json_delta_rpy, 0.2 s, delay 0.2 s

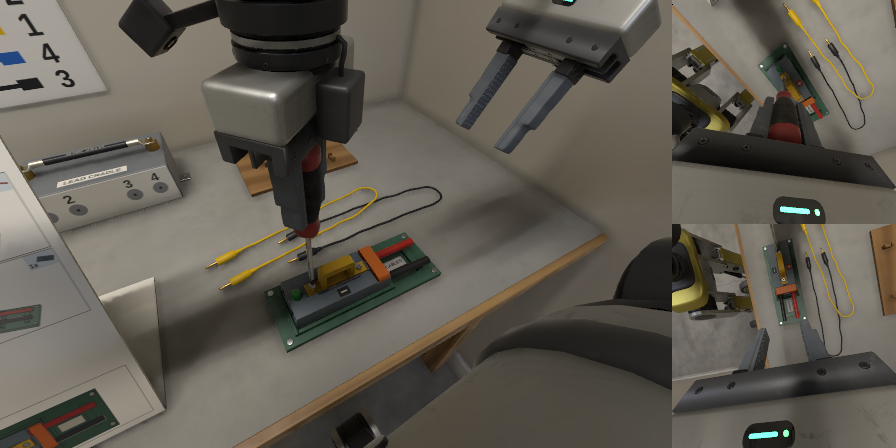R 269 -319 222, 3 47 -88, 100 -6 0, 44. L 290 -112 196, 0 1 -100, 61 -79 -1, 29. Base. Head -30 47. Camera 109 -40 373, 59 -34 -73, -50 -86 0

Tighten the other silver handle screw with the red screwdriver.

{"left": {"position": {"x": 0.8, "y": -0.3, "z": -0.1}, "rotation": {"roll": 0.0, "pitch": 0.0, "yaw": 24.5}, "grip": 0.00}}
